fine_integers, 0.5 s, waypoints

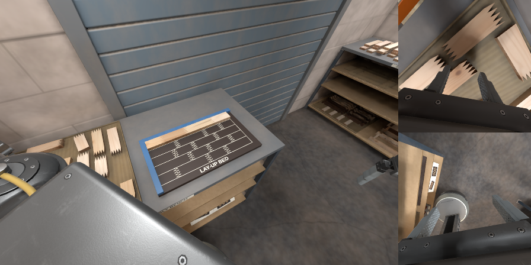R 506 -330 231, 0 0 -100, 0 -100 0, 110. L 26 853 81, -1 10 -99, 100 6 0, 58. Base. Head 29 49. Camera 119 38 647, 58 32 -75, 48 -88 0
50576,-33000,23085,31414,-4,-12,11000,2641,85344,8082,-20941,-22322,-1056,5789,0,0,0,5024,8468

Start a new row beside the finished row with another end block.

50556,-33011,23116,31418,4,2,11000,-2436,82413,8053,-25109,-18391,-565,5789,-7,0,-2,5021,8468
